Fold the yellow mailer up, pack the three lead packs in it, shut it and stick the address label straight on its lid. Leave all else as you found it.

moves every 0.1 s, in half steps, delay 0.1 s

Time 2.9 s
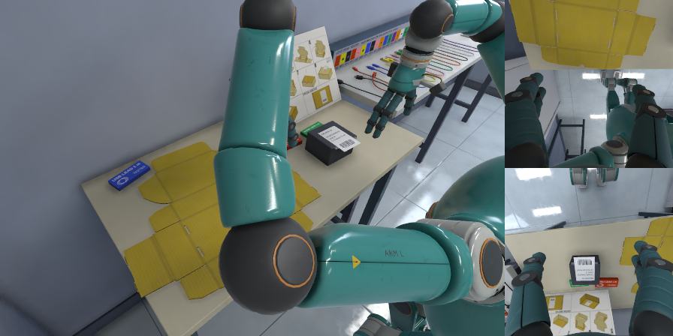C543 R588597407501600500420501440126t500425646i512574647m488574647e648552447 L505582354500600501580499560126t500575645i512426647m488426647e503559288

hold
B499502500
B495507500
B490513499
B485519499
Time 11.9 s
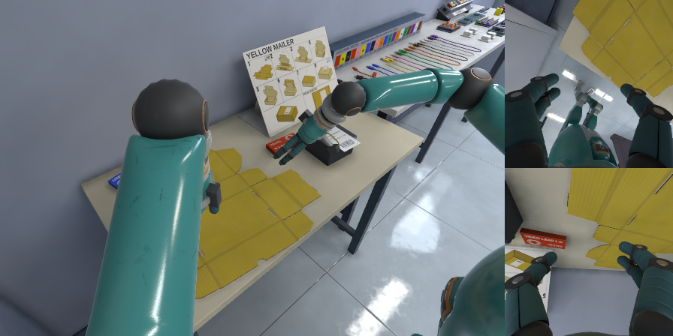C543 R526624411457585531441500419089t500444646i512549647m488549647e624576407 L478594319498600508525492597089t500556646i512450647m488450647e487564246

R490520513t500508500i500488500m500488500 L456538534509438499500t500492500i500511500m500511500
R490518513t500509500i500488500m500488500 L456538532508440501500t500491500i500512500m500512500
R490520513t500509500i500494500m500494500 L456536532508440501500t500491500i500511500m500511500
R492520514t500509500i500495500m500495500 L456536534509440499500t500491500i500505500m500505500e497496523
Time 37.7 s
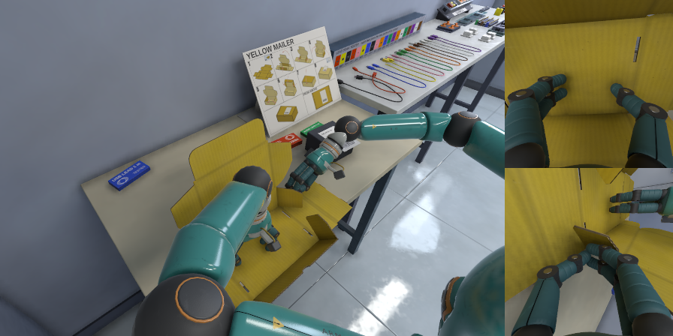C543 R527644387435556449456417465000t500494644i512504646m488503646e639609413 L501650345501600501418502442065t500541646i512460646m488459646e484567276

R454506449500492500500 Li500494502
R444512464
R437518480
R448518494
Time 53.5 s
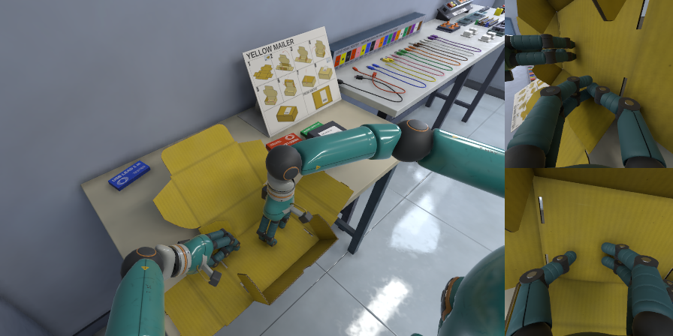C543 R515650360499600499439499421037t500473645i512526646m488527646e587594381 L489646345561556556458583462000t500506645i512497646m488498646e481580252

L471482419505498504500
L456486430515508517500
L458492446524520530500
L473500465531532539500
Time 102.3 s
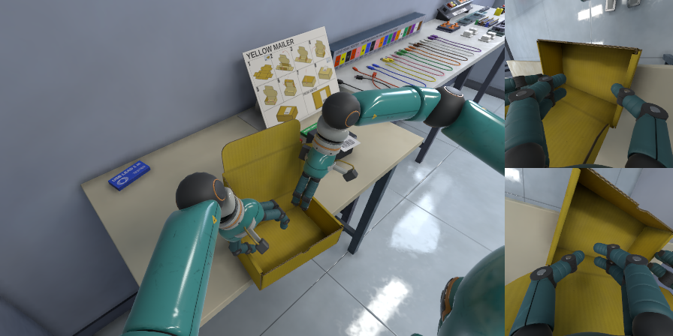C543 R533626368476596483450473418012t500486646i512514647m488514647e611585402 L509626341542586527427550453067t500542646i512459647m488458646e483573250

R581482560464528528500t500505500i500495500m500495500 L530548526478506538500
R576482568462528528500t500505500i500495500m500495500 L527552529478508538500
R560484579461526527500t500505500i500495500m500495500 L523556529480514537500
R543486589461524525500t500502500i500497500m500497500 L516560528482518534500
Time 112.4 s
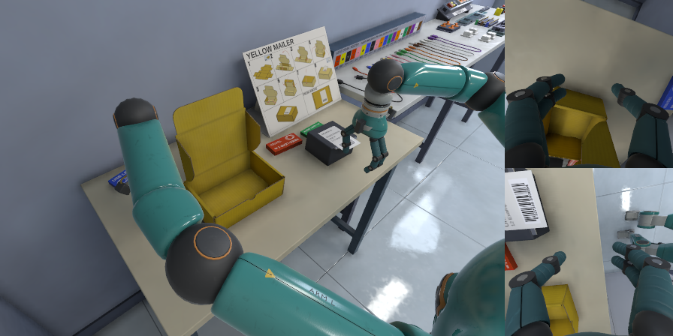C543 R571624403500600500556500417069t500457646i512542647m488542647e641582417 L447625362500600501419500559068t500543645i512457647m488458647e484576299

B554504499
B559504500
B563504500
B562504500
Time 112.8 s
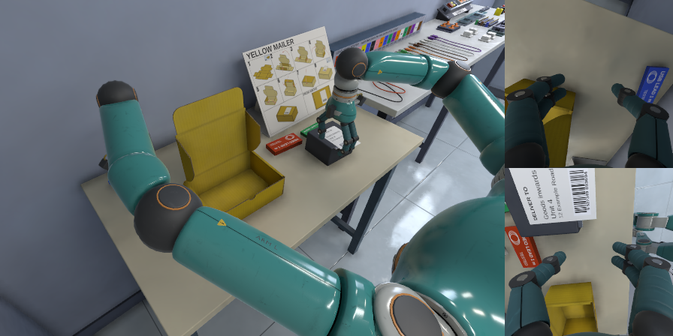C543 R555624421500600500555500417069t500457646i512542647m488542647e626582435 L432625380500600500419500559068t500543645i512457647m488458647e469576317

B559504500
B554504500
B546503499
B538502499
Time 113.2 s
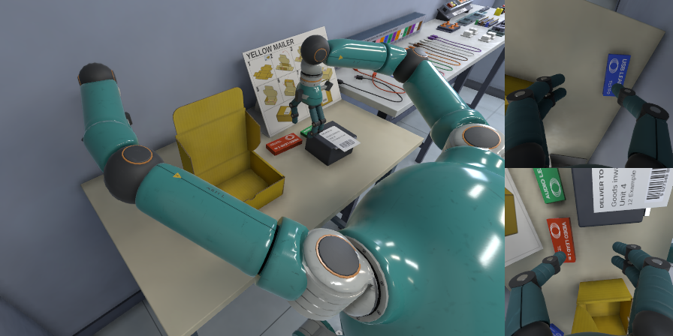C543 R538625442500600500555500417069t500457646i512542647m488542647e609582455 L415626401500600500419500559068t500543645i512457647m488458647e452576337

B526502500
B513501500
hold
hold
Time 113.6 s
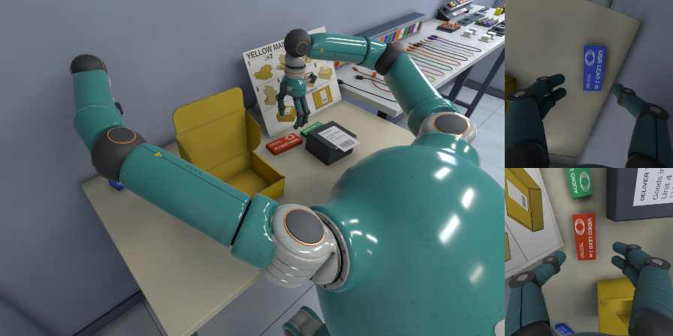C543 R530625452500600500555499417069t500457646i512542647m488542647e601582464 L406626411500600500419500559068t500543645i512457647m488458647e444576347

hold
hold
hold
hold
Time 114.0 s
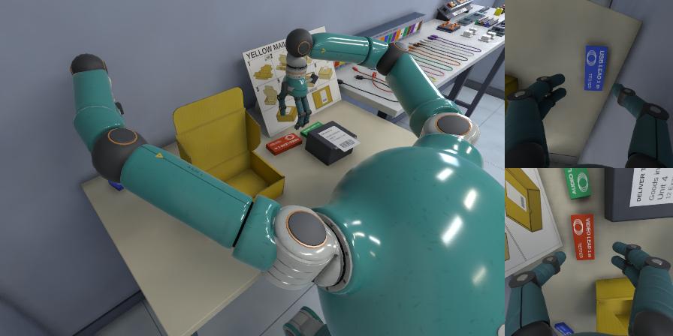C543 R531625451500600500555500417069t500457646i512542647m488542647e602582464 L407625410500600500419500559068t500543645i512457647m488458647e444576346

L501500498
hold
hold
hold
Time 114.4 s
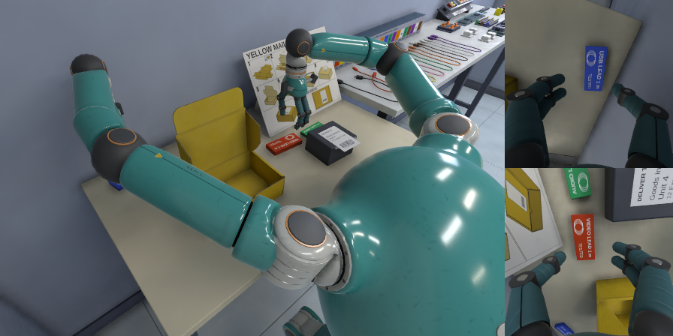C543 R531625451500600500555500417069t500457646i512542647m488542647e602582464 L407625410500600500419500559068t500543645i512457647m488458647e444576346

R497526503t500499500i500501500m500501500
R492554503
R490564504
R489562506
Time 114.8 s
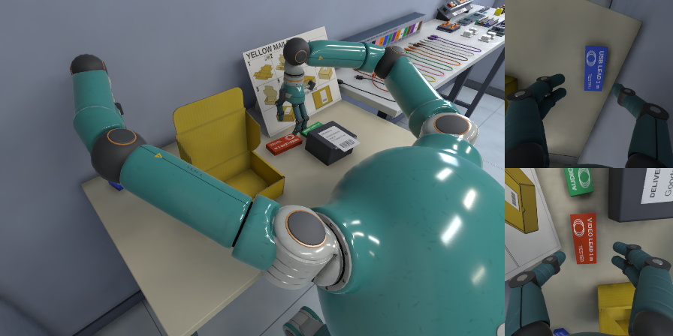C543 R529632451500600500555500417070t500456646i512543647m488543647e601585464 L407625410500600500419500559068t500543645i512457647m488458647e444576346

R491560505
R492558503
R495552502
R499542502
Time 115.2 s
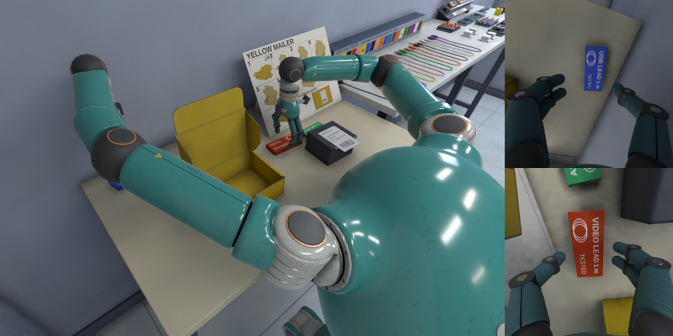C543 R527645452500600500555500417070t500456646i512543647m488543647e600592465 L407625410500600500419500559068t500543645i512457647m488458647e444576346

R500532500
R500520500
R501510498500498500500
hold
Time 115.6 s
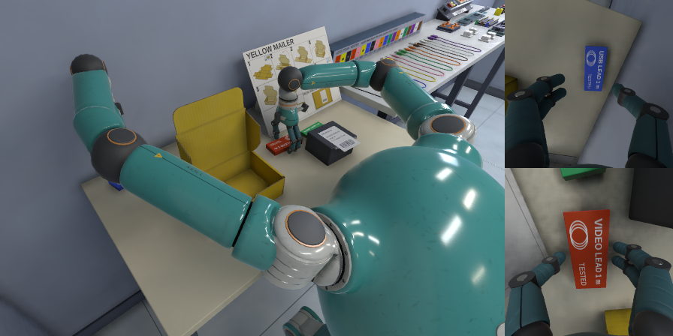C543 R527651452500600500555500417070t500456646i512543647m488543647e600596465 L407625410500600500419500559068t500543645i512457647m488458647e444576346

R500504500
Rm500501500
Rt500504500i500496500m500496500
R500502500t500505500i500495500m500495500
R500500500t500505500m500495500
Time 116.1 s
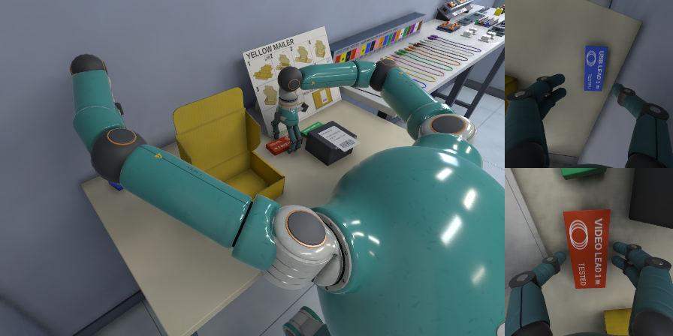C543 R527651452500600499556499417067t500458646i512542647m488542646e600596465 L407625410500600500419500559068t500543645i512457647m488458647e444576346

Rt500505500i500495500m500495500
Rt500505500i500495500m500495500
Rt500505500i500495500m500495500
Rt500505500i500495500m500495500
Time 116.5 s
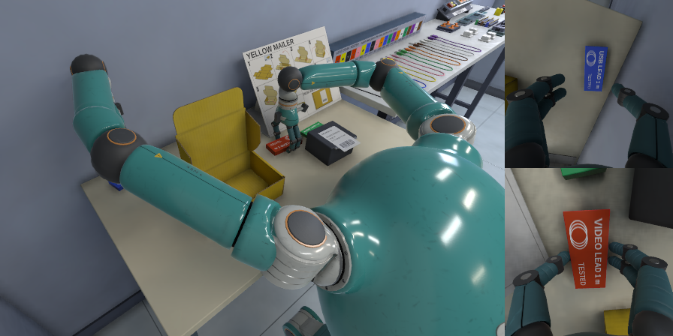C543 R527651452500600500556500417056t500464646i512537647m488537646e600596465 L407625410500600500419500559068t500543645i512457647m488458647e444576346

Rt500505500i500495500m500495500
Rt500505500i500495500m500495500
Rt500501500i500499500m500499500
Rt500505499i500497500m500497500
Rt500510498i500494499m500494499
Rt500512497i500491498m500492498
R500490500
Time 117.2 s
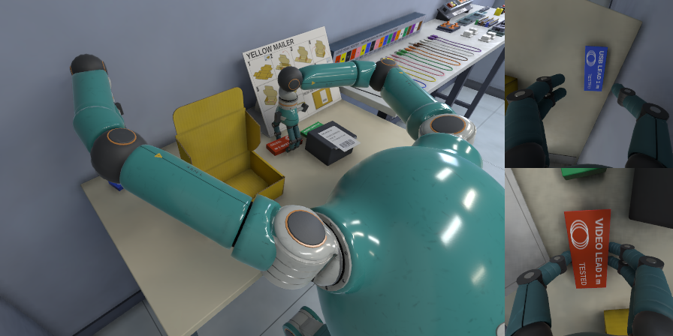C543 R527651452500600500556500417048t500468646i512534647m488533647e600596465 L407625410500600500419500559068t500543645i512457647m488458647e444576346

R500472500t500512497i500490498m500490498
R500446500
R500420500m500491499
R500428500
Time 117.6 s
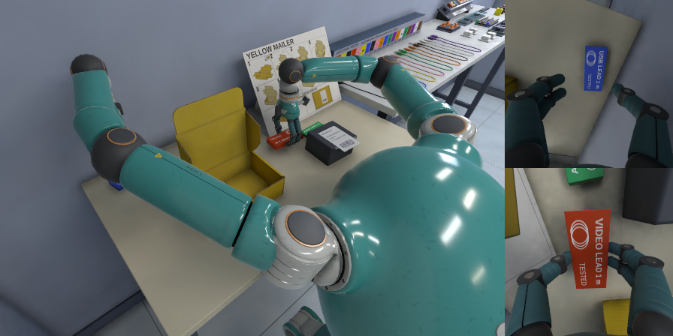C543 R527642452500600500556500417047t500469645i512533646m488533646e600593465 L407625410500600500419500559068t500543645i512457647m488458647e444576346

R500464500
hold
hold
R500500500
R501480492
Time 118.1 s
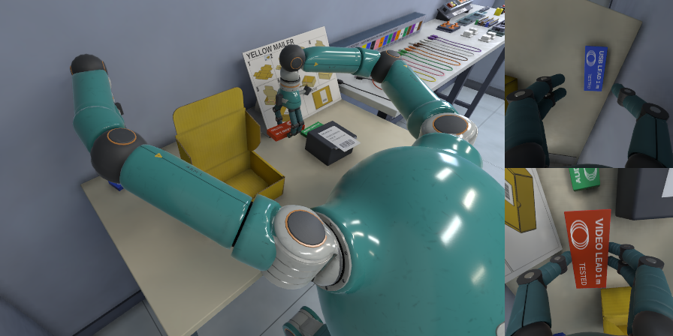C543 R527635452500600500556500417047t500469645i512533646m488533646e600589465 L407625410500600500419500559068t500543645i512457647m488458647e444576346

R504442480e497466497
R510434454e496462494
R517460423500498500500e500472496
R520486404500496500500
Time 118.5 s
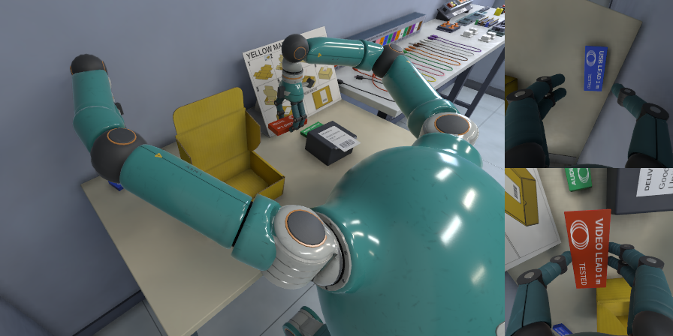C543 R529626447500600500556500417047t500469645i512533646m488533646e599583464 L407625410500600500419500559068t500543645i512457647m488458647e444576346

R523498399500496500500
R523502399500496500500
R521502396498496499500
R506500396498496499500
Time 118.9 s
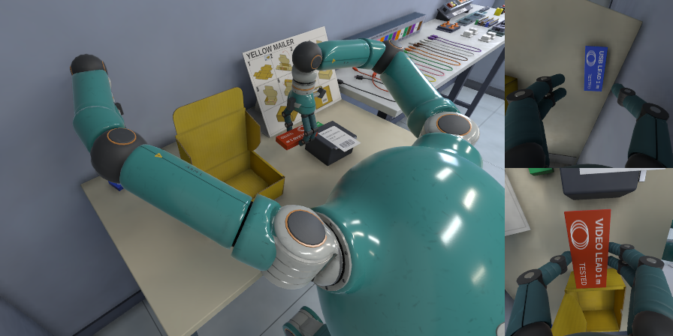C543 R534625426500600501558501419047t500469645i512533646m488533646e596580463 L407625410500600500419500559068t500543645i512457647m488458647e444576346

R482502404498496499500
R454502414
R431502426500498500500
R421502435
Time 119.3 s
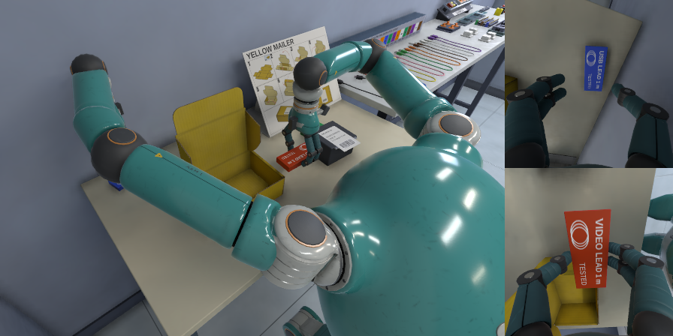C543 R530625404500600500560500420047t500469645i512533646m488533646e580578458 L407625410500600500419500559068t500543645i512457647m488458647e444576346

R416500437
R411502448
R406502461
R403504483499498502500
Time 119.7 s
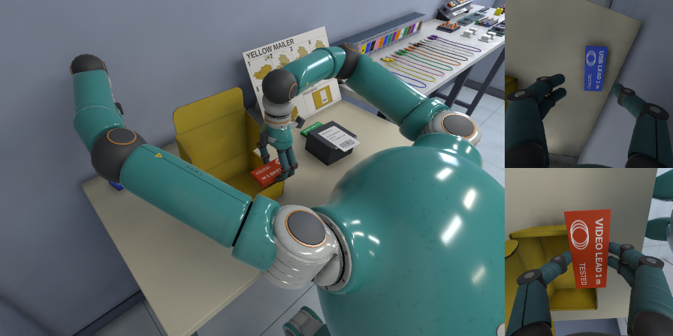C543 R512625391501600500561500421047t500469645i512533646m488533646e560577446 L407625410500600500419500559068t500543645i512457647m488458647e444576346

R400506506
R416526519
R446564516
R474588511
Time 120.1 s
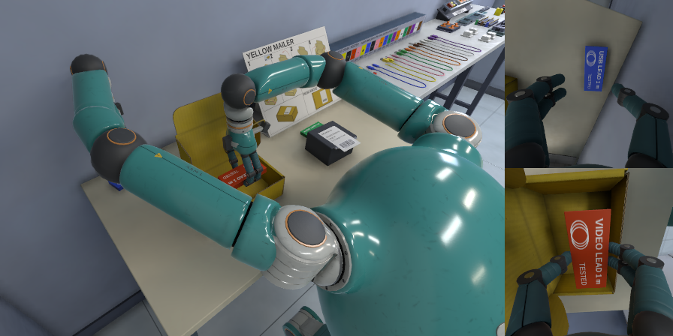C543 R493627389501600500561499421047t500469645i512533646m488533646e549579435 L407625410500600500419500559068t500543645i512457647m488458647e444576346

R491594507
R498578506
R501550503
R500524500
